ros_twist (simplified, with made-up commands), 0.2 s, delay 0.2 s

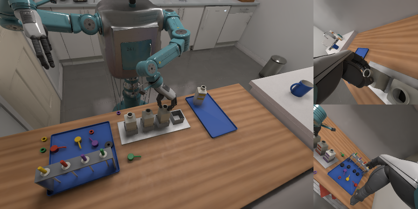R 373 -416 394, 0 0 -100, 100 0 0, 96, tips 15 -12 123, 21 106 124, 4 106 125. L 564 -9 154, 1 0 -100, -55 -83 -1, 24, tips 15 -27 124, 24 -65 125, 6 -67 125. Base. Camera 959 -300 710, -57 35 -75, 42 90 10

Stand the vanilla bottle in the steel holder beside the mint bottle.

right_twist: {linear: {x: 0.000, y: 0.000, z: 0.000}, angular: {x: 0.00, y: 0.00, z: 0.00}}
right_gripper: {position: 0.096}
right_thumb: {thumb_x: 0.000, thumb_y: 0.000, thumb_z: 0.000}
right_index: {index_x: 0.000, index_y: 0.000, index_z: 0.000}
right_middle: {middle_x: 0.000, middle_y: 0.000, middle_z: 0.000}
left_twist: {linear: {x: -0.047, y: 0.206, z: 0.078}, angular: {x: -0.02, y: 0.02, z: 0.13}}
left_gripper: {position: 0.036}
left_thumb: {thumb_x: 0.000, thumb_y: 0.000, thumb_z: 0.000}
left_index: {index_x: 0.000, index_y: 0.000, index_z: 0.000}
left_middle: {middle_x: 0.000, middle_y: 0.000, middle_z: 0.000}
cmd_vel: {linear: {x: 0.000, y: 0.000}, angular: {z: 0.00}}
